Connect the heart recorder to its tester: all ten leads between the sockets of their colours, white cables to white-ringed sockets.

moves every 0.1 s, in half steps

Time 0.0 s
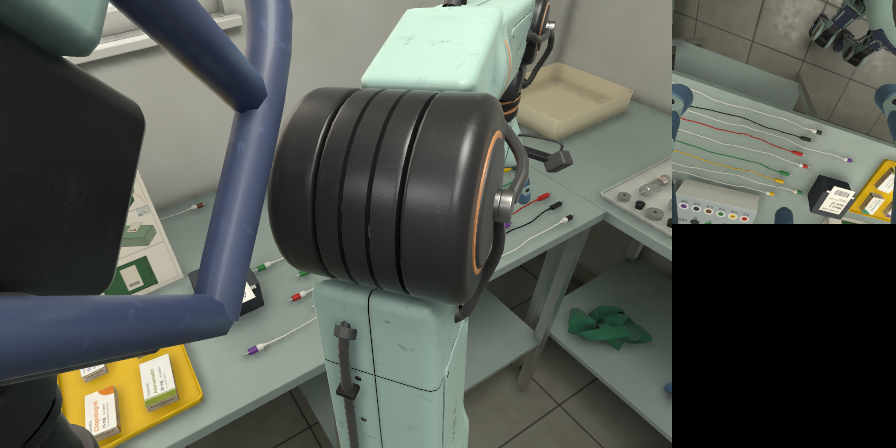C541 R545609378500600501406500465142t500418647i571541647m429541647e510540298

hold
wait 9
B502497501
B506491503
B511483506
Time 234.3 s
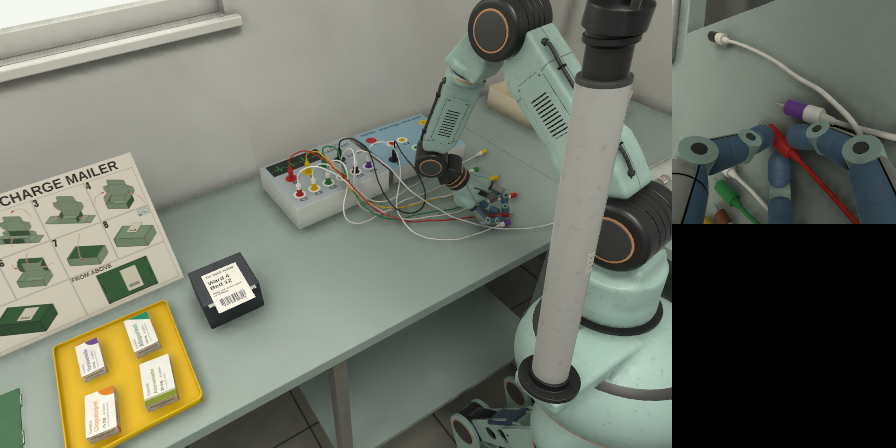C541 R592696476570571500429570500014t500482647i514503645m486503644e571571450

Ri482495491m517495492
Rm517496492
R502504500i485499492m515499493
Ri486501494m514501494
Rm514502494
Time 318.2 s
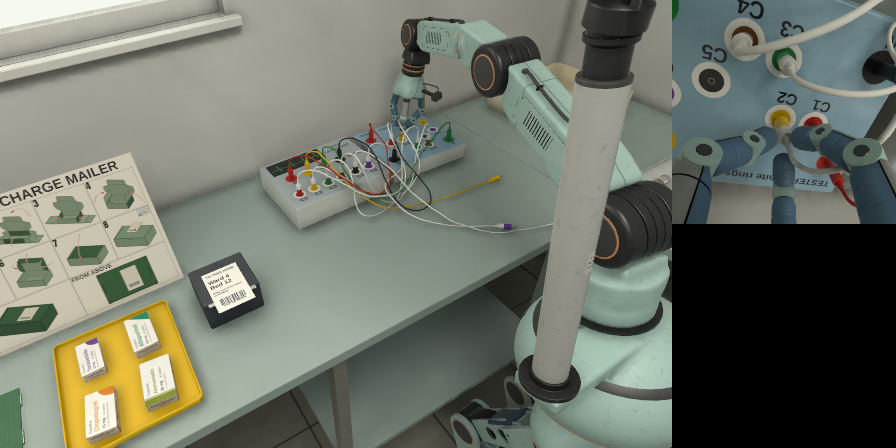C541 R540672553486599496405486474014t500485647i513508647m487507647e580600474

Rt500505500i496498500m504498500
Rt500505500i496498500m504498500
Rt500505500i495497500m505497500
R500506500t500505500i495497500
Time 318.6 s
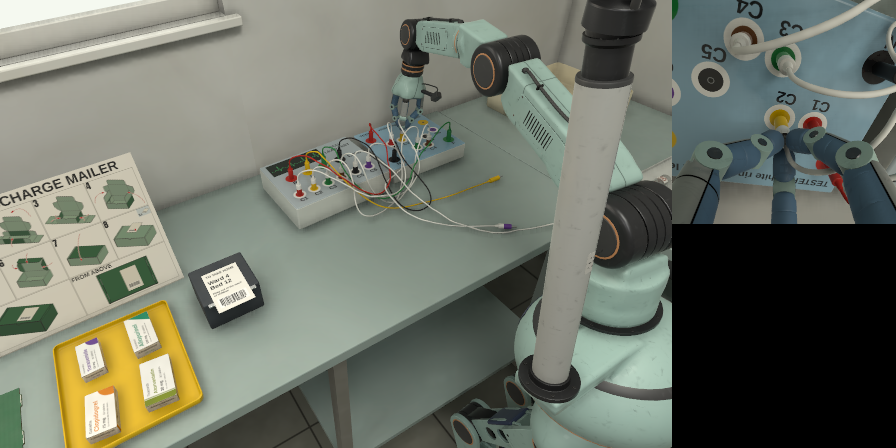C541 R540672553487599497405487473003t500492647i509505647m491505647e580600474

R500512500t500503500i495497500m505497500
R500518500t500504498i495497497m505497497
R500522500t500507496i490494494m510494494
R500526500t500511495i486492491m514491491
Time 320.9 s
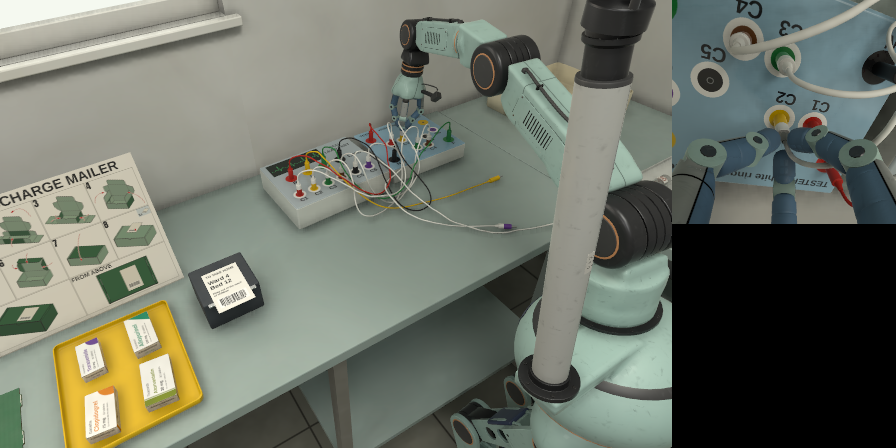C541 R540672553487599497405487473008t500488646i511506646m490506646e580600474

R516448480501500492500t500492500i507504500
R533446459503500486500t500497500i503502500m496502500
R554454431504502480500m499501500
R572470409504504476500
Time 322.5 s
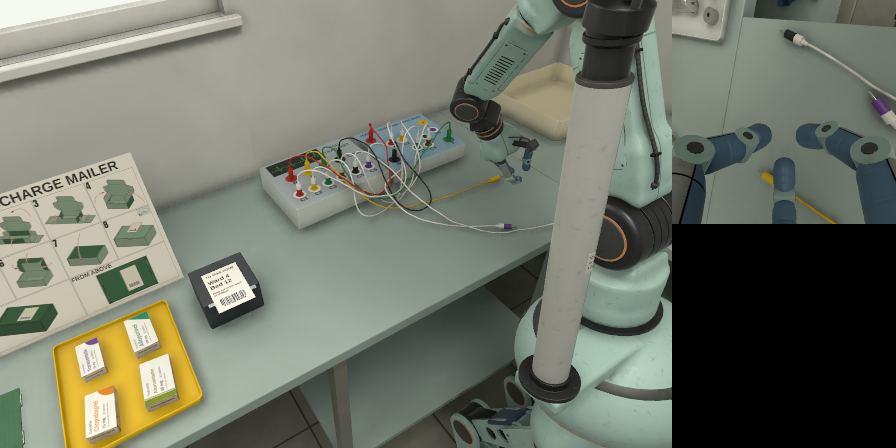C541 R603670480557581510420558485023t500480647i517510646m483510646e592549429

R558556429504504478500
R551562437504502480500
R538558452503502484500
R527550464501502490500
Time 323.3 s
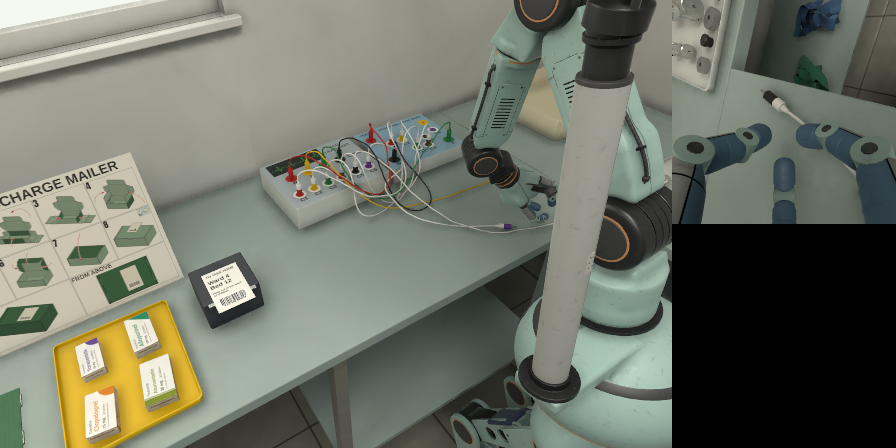C541 R615685466569571512430570488023t500480647i517510646m483510646e584557439

R504500502t500501500
R520508502t500505498i495497498m505497498
R540518502t500502500i498499500m502499500
R549522506500502500500t500505498i494497497m506496497
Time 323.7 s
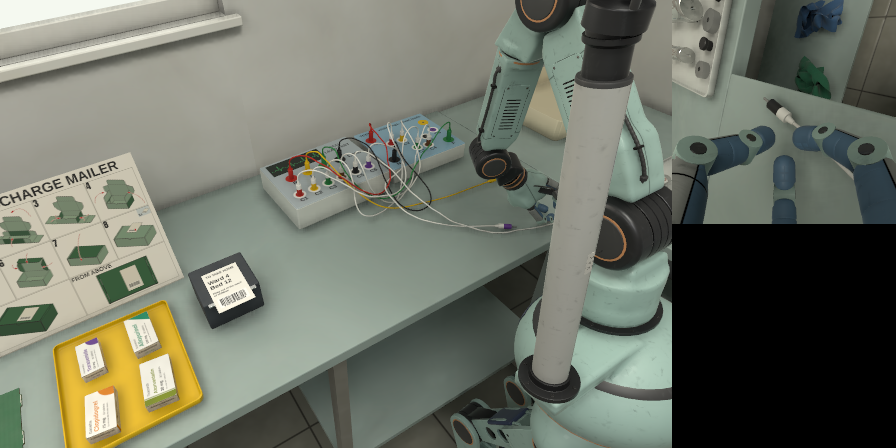C541 R620687467569571511430570488017t500483646i514508646m486509646e586557442

R549522506t500499501i502501501m498501501
R543522504i501501501m499500501
R536522503
R522522502
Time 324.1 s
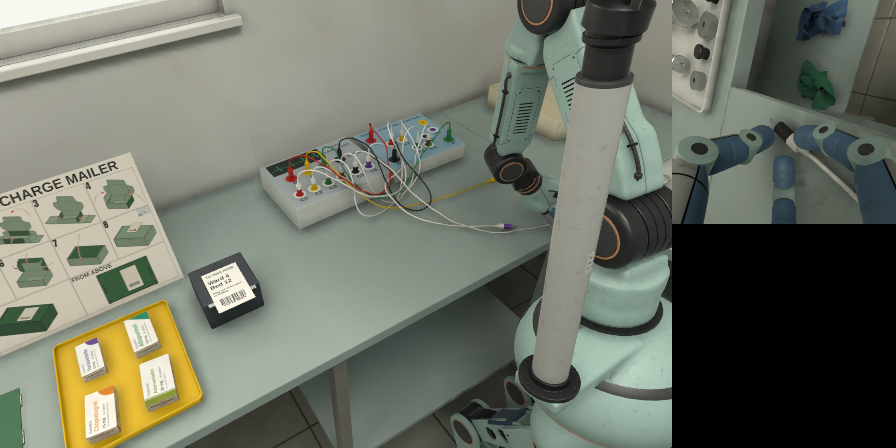C541 R629692468570571511430570489018t500483647i515509646m485509646e589561448

R510520501
R502518502
R500518500
R500512500
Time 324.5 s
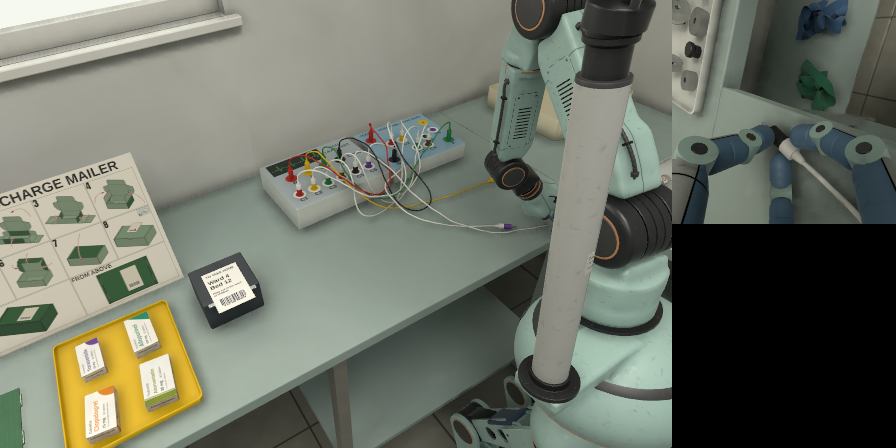C541 R630695468570571511430571489016t500483647i514505645m486504645e588564452

Rm499504501
Ri501506502m499506502
Rm498507502
Ri488497498m512497498
Ri483495492m518495492
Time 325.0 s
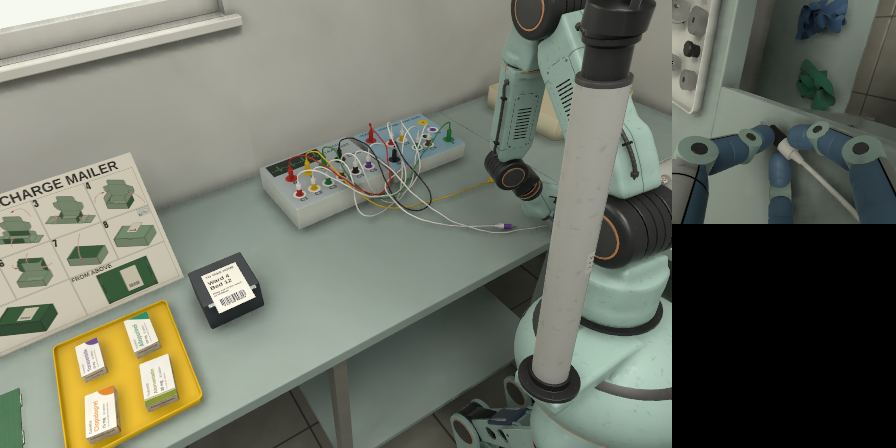C541 R630696468570571511430570489012t500483647i512503645m488503645e588565452

Rm517495492
Ri486498493m514499493
Ri486500494
hold
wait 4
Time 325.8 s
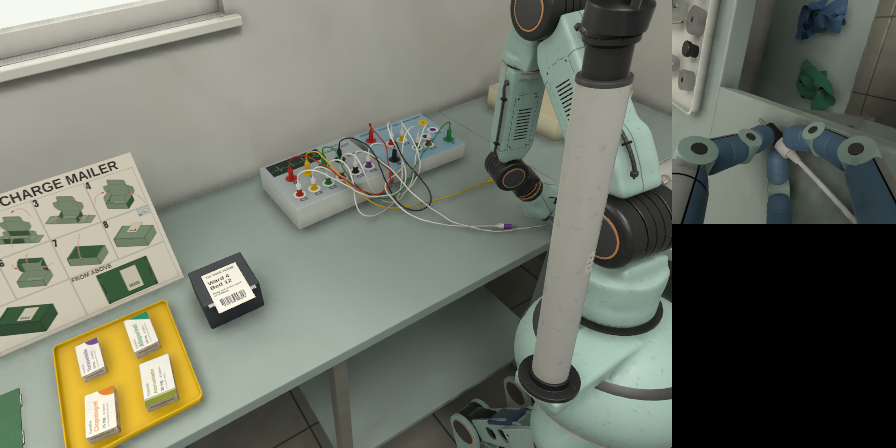C541 R630696468570571511430570489011t500483647i511501644m489501645e588565453

R500494500
R498488500
R498482500
R498478500
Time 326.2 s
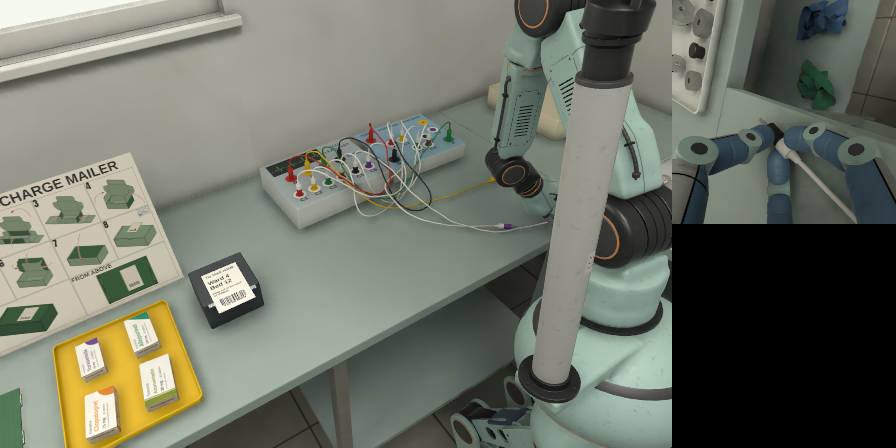C541 R630694468570571511430570489011t500483647i511502645m489501645e589563450

R500472500
R500470500
R500482500
R500494500
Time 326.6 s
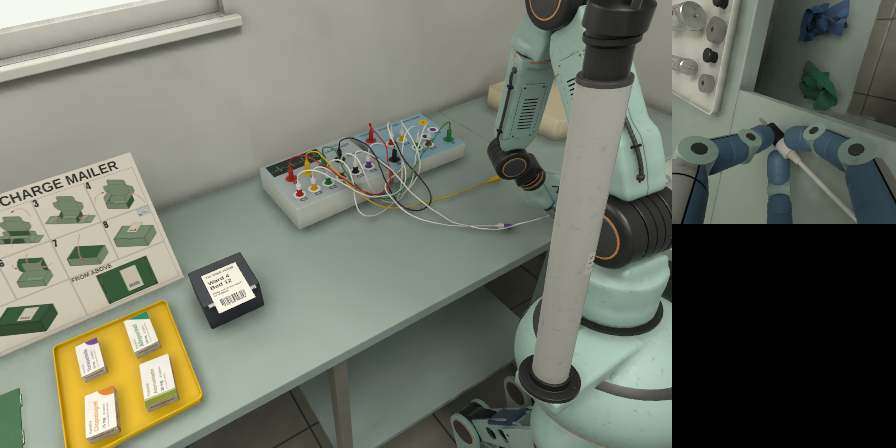C541 R630688468569571511430570489011t500483647i511503645m489501645e591559446

hold
hold
R495472507512512503500
R489442513523524506500
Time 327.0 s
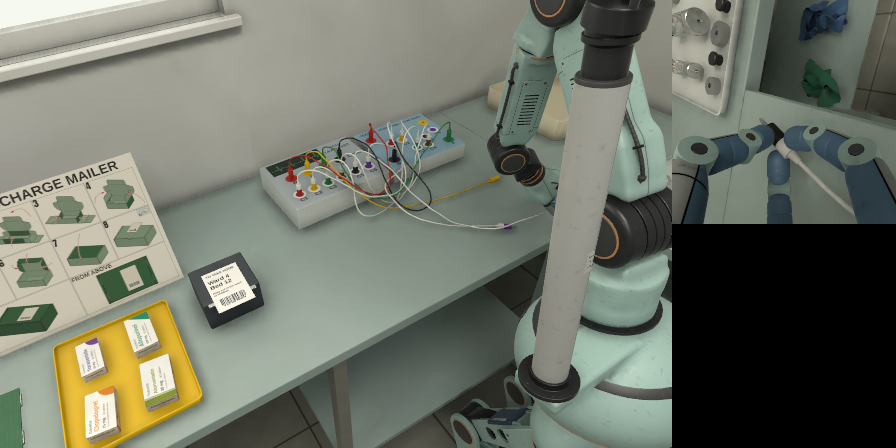C541 R629684469569572511428570497011t500483647i511503645m489501645e591557443

R485420517531532509500
R484410521535536511500
R480410528539540513500
R475416534539540513500
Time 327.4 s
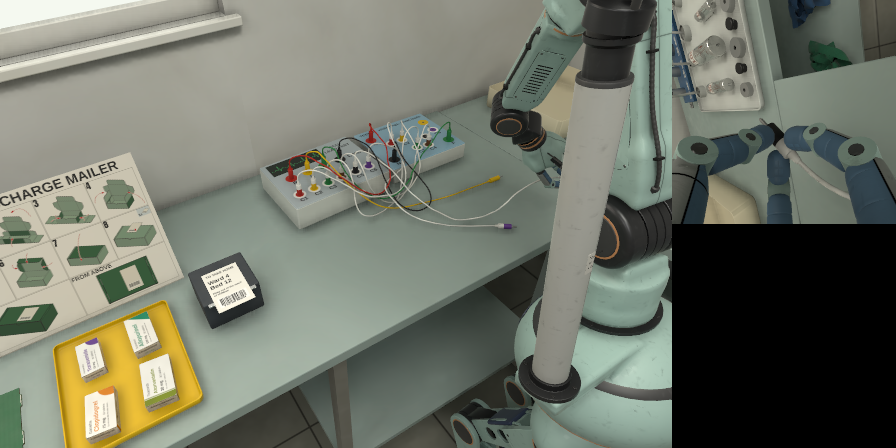C541 R625667474566575512426560531011t500483647i511503645m489501645e598546425

R469428539539540511500
R464438545539540511500
R459450554539540513500
R453460560539540513500
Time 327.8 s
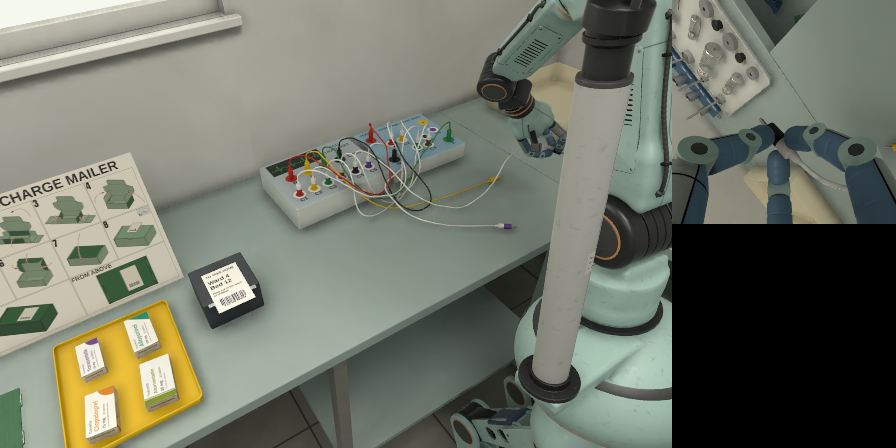C541 R617653483562577514436539567011t500483647i511503645m489501645e601543418

R448472567541540512500
R442484573541540512500
R439494578539540513500
R437500582539540513500
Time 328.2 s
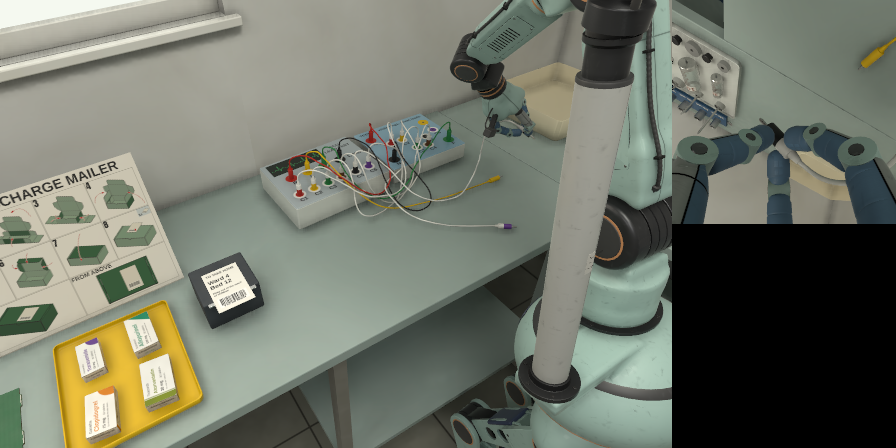C541 R604649499560578518459510591011t500483647i511503645m489501645e596547426

R435502582541538512500
R435502584541538512500
R435504584541538512500
R433504584541540512500
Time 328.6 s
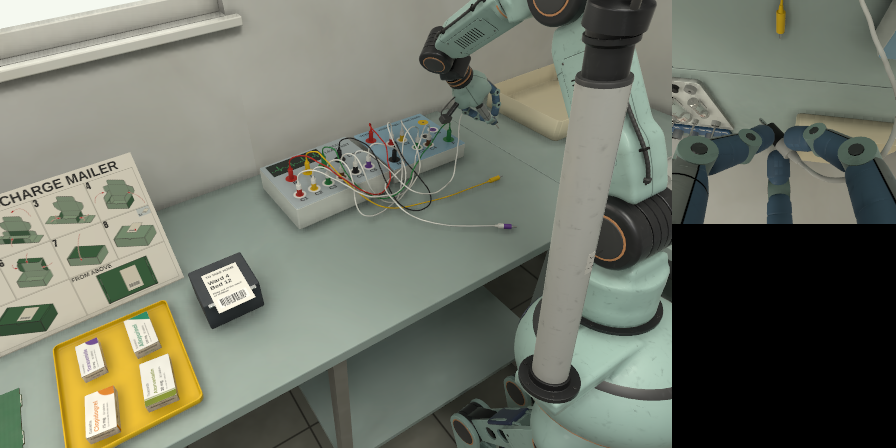C541 R588650519559577524493475597011t500483647i511503645m489501645e588554438

R433504584541540512500
R433504584541538512500
R433504584543538512500
R433504584543538512500
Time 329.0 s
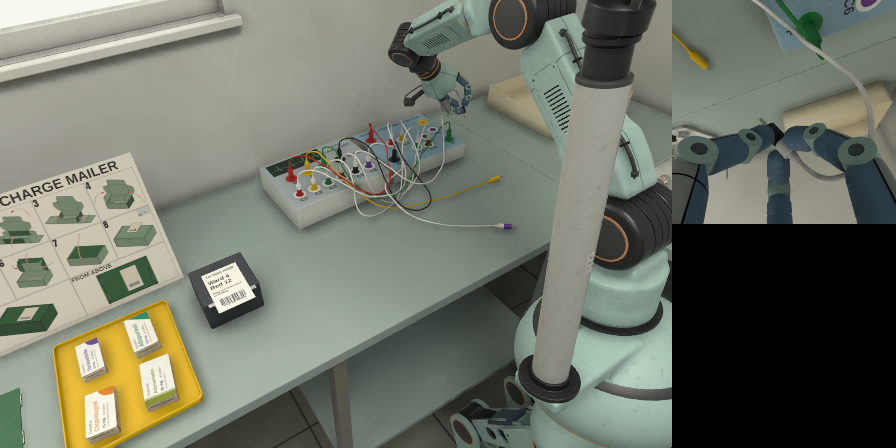C541 R573650538559575529525448582011t500483647i511503645m489501645e579567450

R437508582541538512500
R439516578541538512500
R446530569541538512500
R455548558541538512500
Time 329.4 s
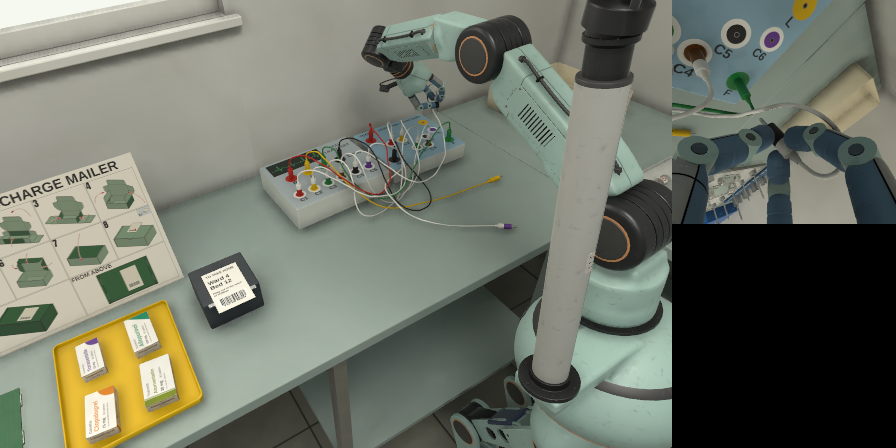C541 R560655553561572532552432552011t500483647i511503645m489501645e569586461

R473568536535532509500
R491580515527522508500
R500568502516512505500
R500544500506506501500
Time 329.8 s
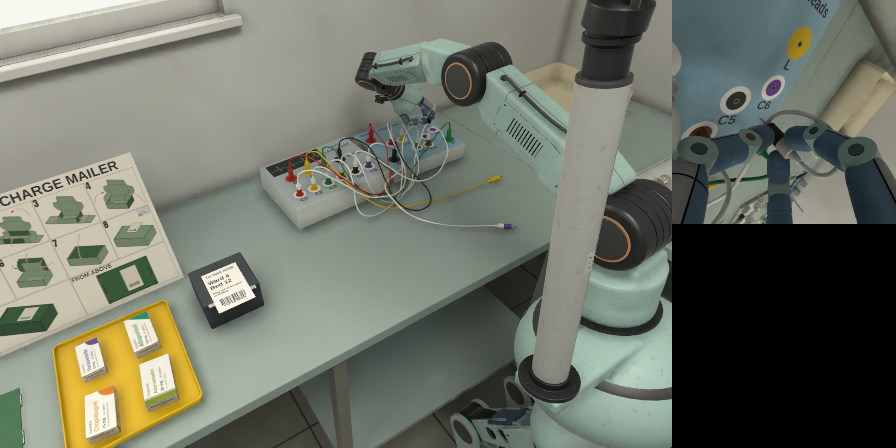C541 R558670556563569534562428531011t500483647i511503645m489501645e565599466

R500524500
hold
hold
hold
hold
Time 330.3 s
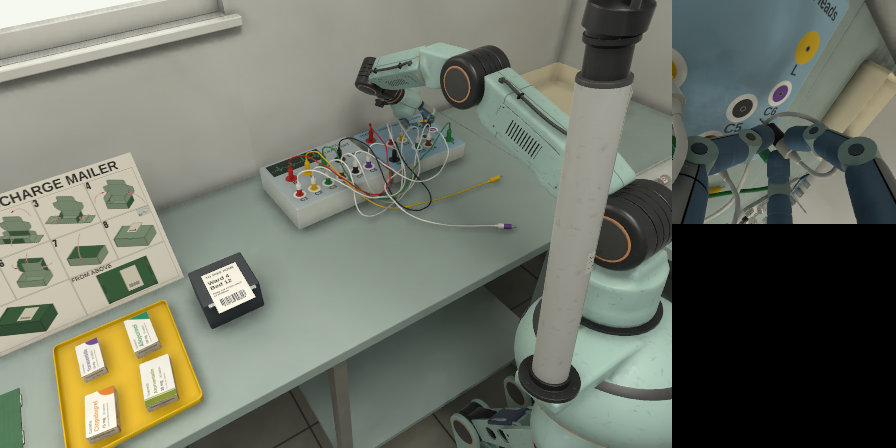C541 R558672556563569534562428531011t500483647i511503645m489501645e564601467

hold
R496506498502500502500
R493512495
R493514493500500502500
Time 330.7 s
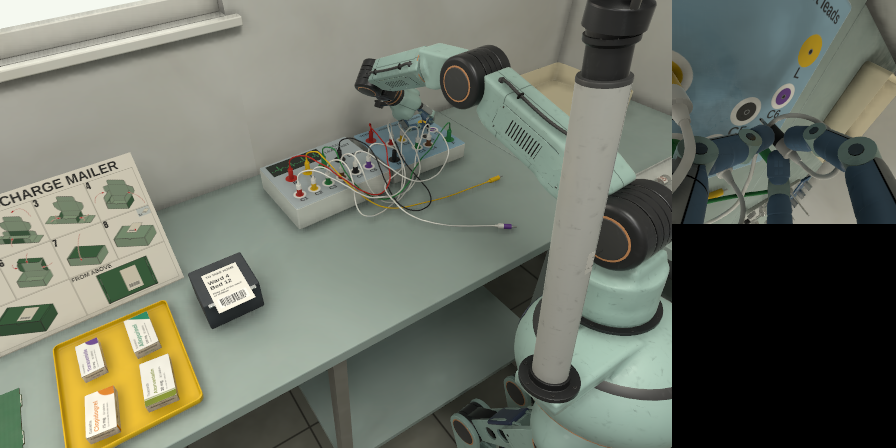C541 R557673556563570535563428530011t500483647i511503645m489501645e564601466

R493512495
R496510498
R498508500
R500508500
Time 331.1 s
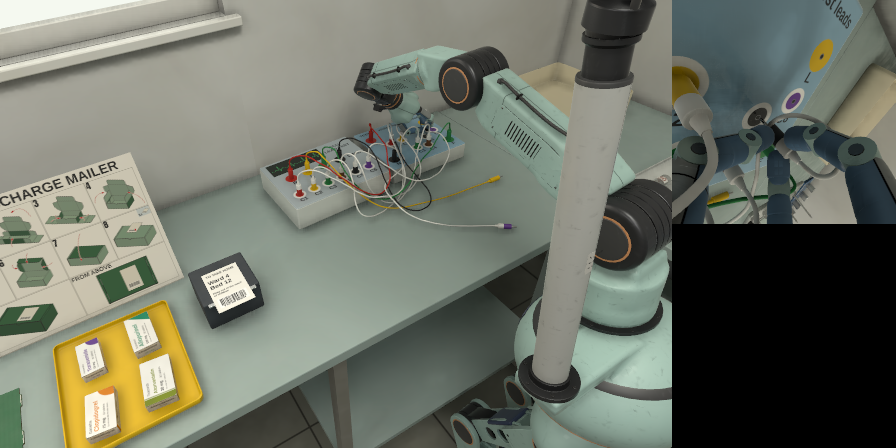C541 R556675555562570534563429531011t500483647i511503645m489501645e564602466

R500508500
R500506500
hold
hold
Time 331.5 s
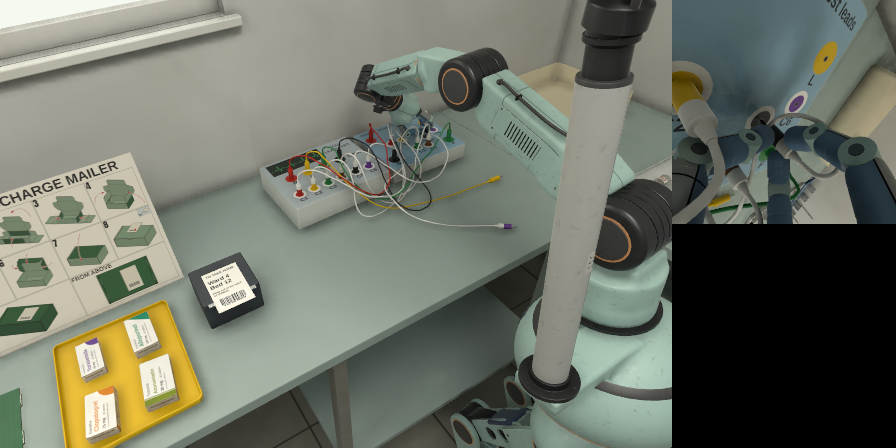C541 R556676555562570534563429531011t500483647i511503645m489502645e564602467

R500504500
R498510500
R498512500
R498512498
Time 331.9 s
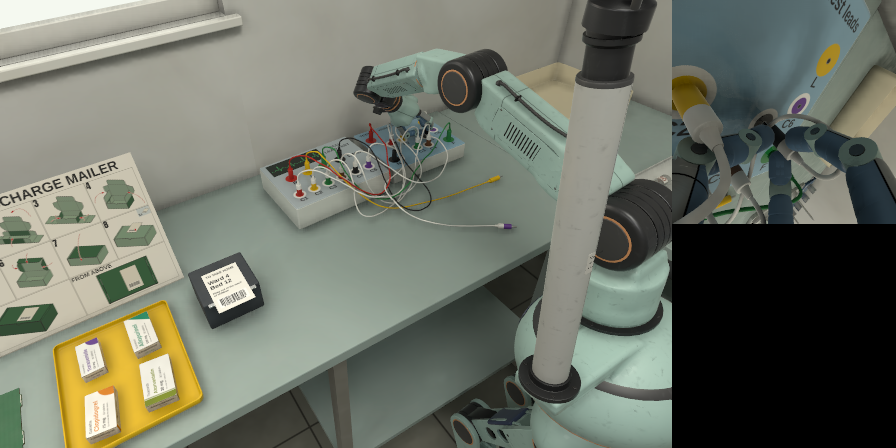C541 R556677555562570535563429531011t500483647i511504645m488503645e563603467

R500510500
hold
hold
hold
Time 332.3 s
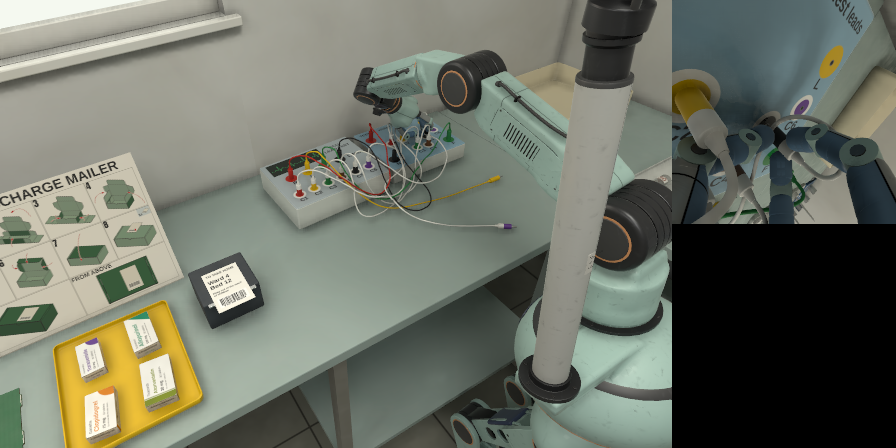C541 R556678555562570535563429531011t500483647i511504645m489504645e563603467

R500502500t500497500i508507502m493508502
R500498500500498504500i509508502m492509502
R502494502493498517500t500498500i509508502m491509502
R506486501485500531500i504503501m495504501
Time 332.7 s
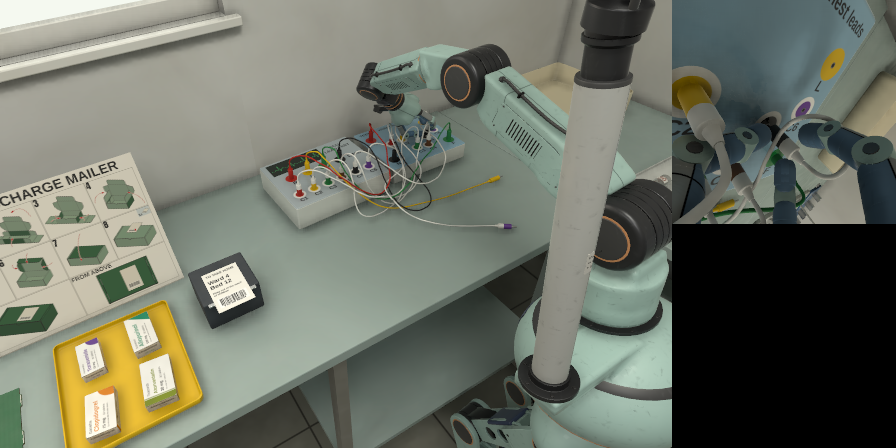C541 R556677555556576532568435534027t500480647i519512647m481512647e565601467

R508486501479500538500i500499500m500499500
R508486503477500538500
R506488503477500538500
R506486503479500540500i499499500
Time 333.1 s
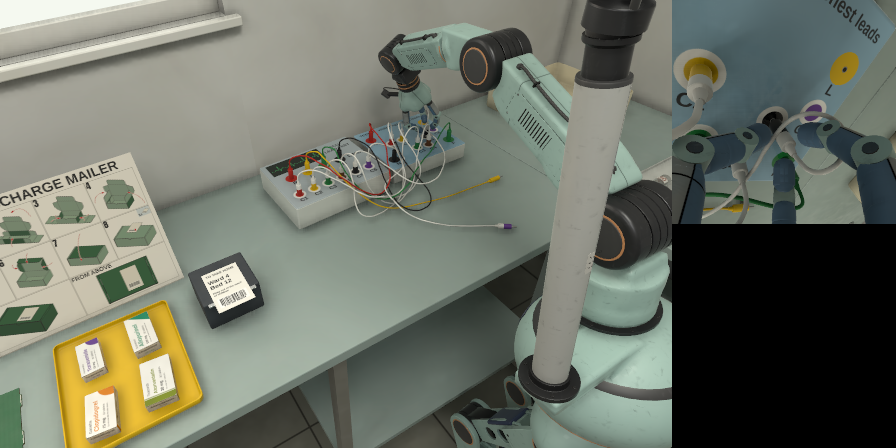C541 R556675555535591520581459541025t500480647i518510647m482511647e573594469

R506488501479500540500
R506490501481500536500
R504492504488500523500
hold
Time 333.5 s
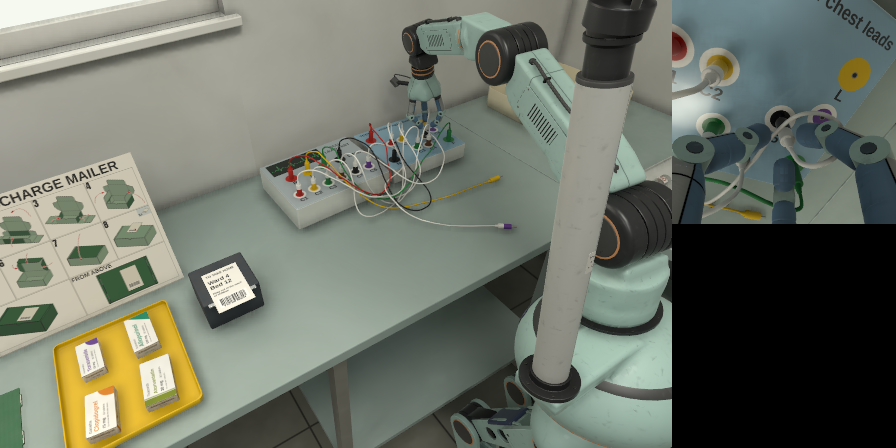C541 R557673556512599508588486545024t500480647i517510647m482510647e581593471

hold
Ri500501500
R500500500498500500500t500505500i495498500m505497500
hold
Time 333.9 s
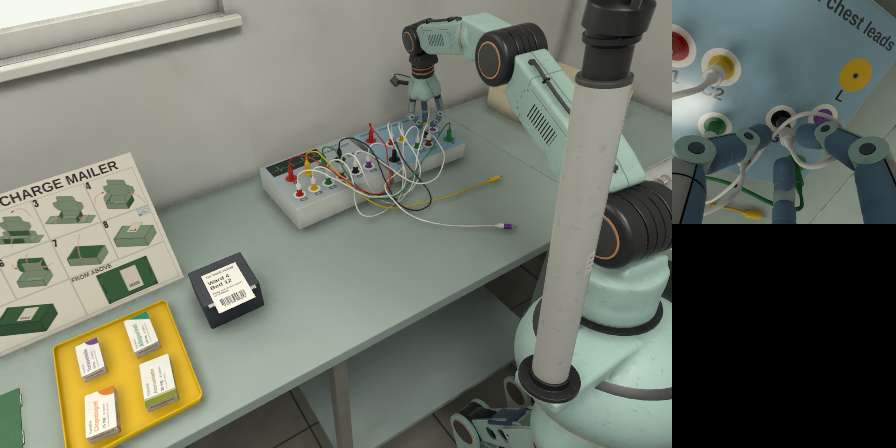C541 R557673555512599508588486545023t500481647i517510647m483510647e581593472

R502500500498502498500t500505500i495497500m505497500
Rt500505500i495497500m505497500
R500500500t500505500i495497500m505497500
Rt500505500i495497500m505497500
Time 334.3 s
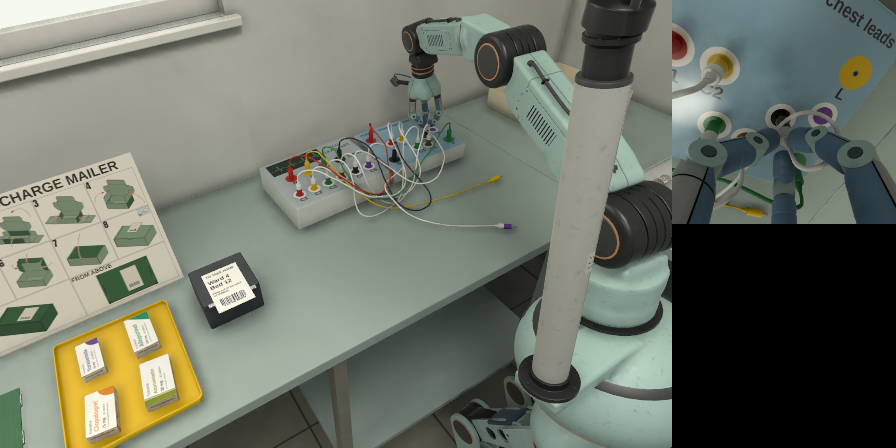C541 R557673555512599506588486545007t500488647i510506647m490506647e581594472

Rt500505500i494497500m505497500
R500506500t500505499i494497499
R500512500t500505500i499500499m501500499
R500518500t500505500
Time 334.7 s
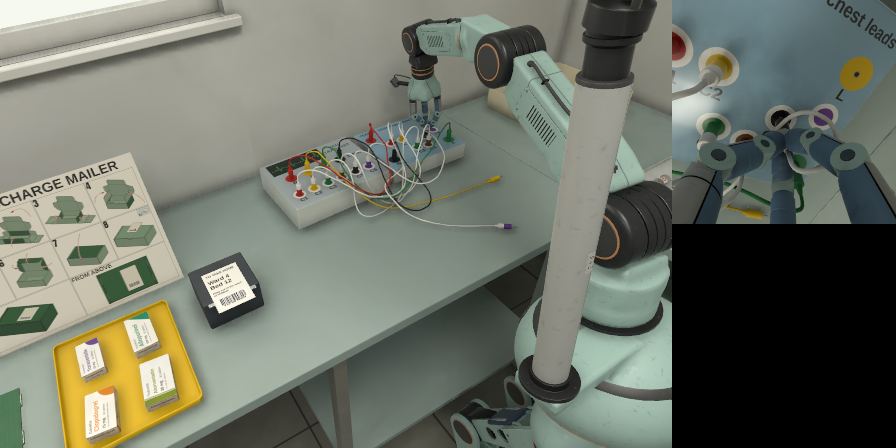C541 R557673556512599507588486545002t500494647i508505648m490505648e581594472

R500520500t500501499i495497497m506498497
R500522500t500503497i490494495m510494495
R500526500t500503497i489493495m511493495
R500530500t500505497i488493494m512493494
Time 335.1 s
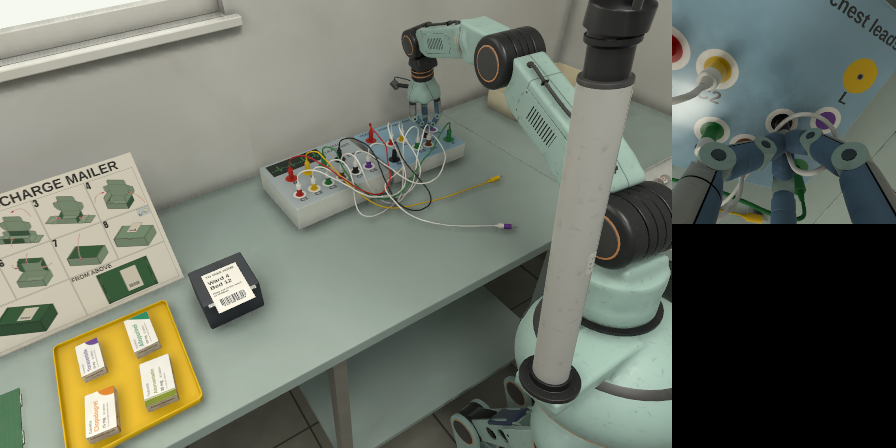C541 R557675555512599507588486545000t500494646i507504647m492504647e581595472

R500530500i488493494m512494494
R500530500t500507496i487493493m513493493
hold
hold
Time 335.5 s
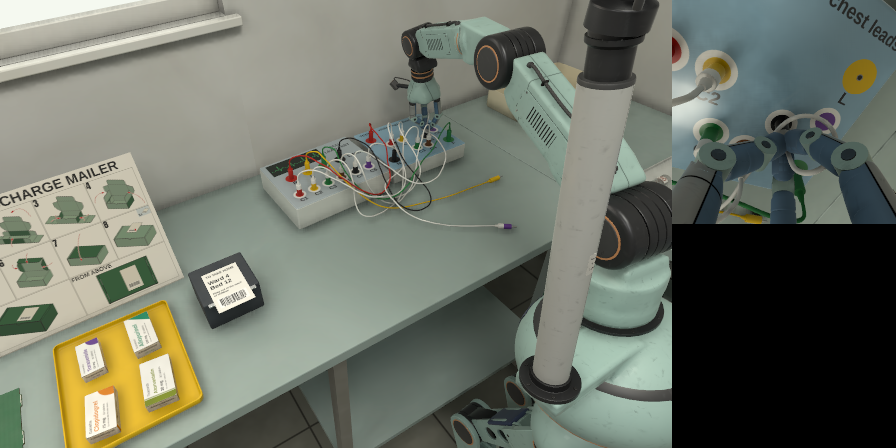C541 R557675556512599508588485544000t500495645i507504647m492504646e581595473

R500522500t500505497i488494494m512494494
R502512500t500504498i489495495m511495495
R502504500i490495496m509495496
R500496500t500503499i491496496m509496496
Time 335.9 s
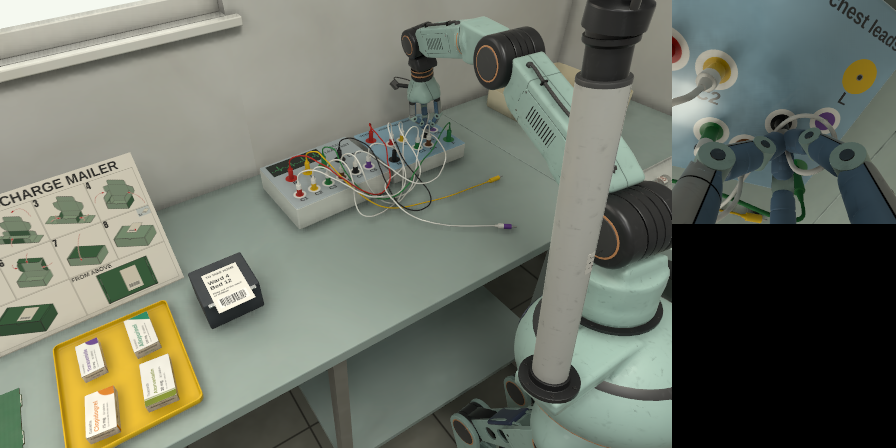C541 R557675556513599507588486545000t500494646i507503647m492504647e581595472

Ri492496496m508496496
Rm508497496
Ri492497496
R500498500t500503498
hold
Rt500499499i496500497m504500497
R500494498t500492500i504504498m498504498
R500478498498498500500t500488501i508507499m493506499
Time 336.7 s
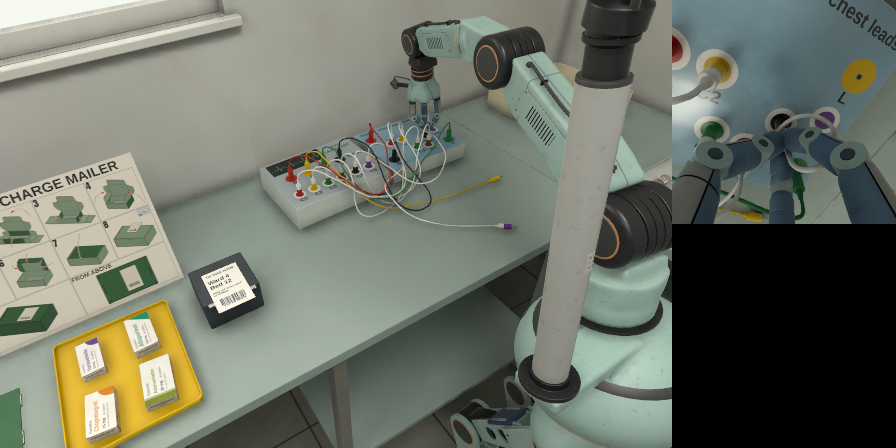C541 R557674556512599506588486545003t500491646i509503647m490504647e581595472

R502460498496494500500t500489501i509507500m492507500
R503440492492486499500i509506501m494504501
R504426482488476497500i505503500
R507426463480464498500
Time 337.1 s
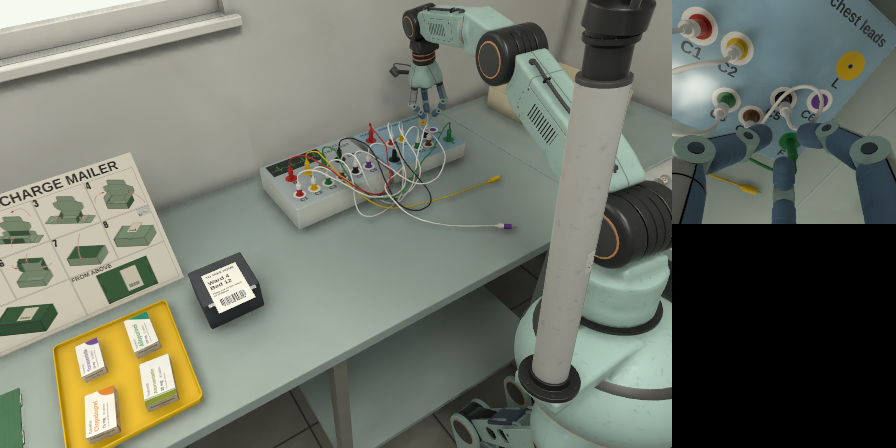C541 R557664554513599503584488552023t500481647i517510647m484509646e581592471

R511438445476454496500i499500500
R514456431474450496500
R515474420472450496500
R515488416471450494500i499499500
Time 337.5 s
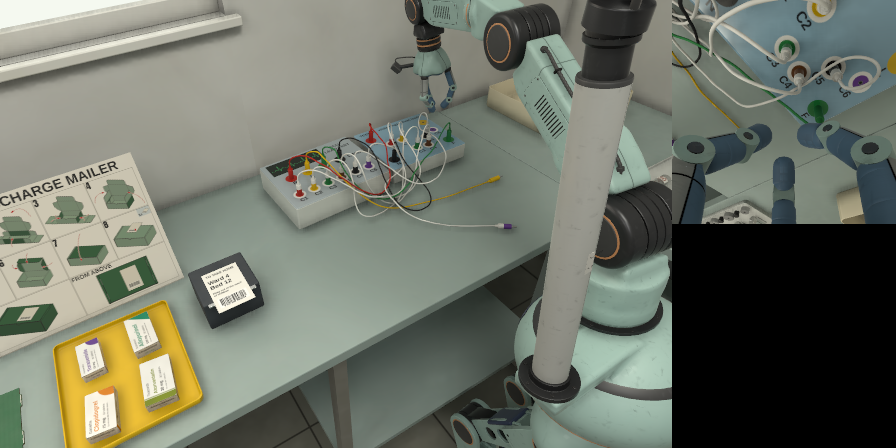C541 R560652539517598490558499582023t500481647i517510647m483509647e583582466

R517494414471450494500
R517498414472450496500
R516502412472450496500
R516504410471448494500
